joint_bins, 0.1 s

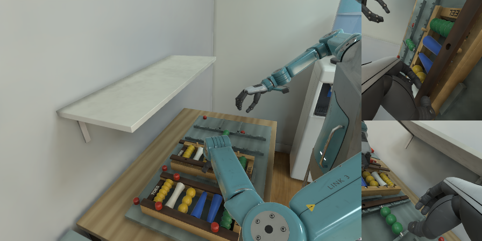R joints 43 90 -68 131 1 -11 82, 419 -267 170, 29 33 -90, 83 38 40, 27, tips 16 26 125, 22 68 126, 4 68 126. L joints 56 38 -71 102 59 -46 -40, 497 78 76, 42 1 -91, 0 100 1, 10, tips 18 -29 107, 18 -64 108, 6 -45 63. Torso joints 303. Base. Camera 315 623 618, 39 -77 -50, -91 -42 -6

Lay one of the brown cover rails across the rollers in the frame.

128 128 128 128 128 128 128 72 128 128 128 128 128 128 128 128 128 127 128 128 127 128 129 127 0 128 128 128 128 128 128 128 128 128 128 128 128 128
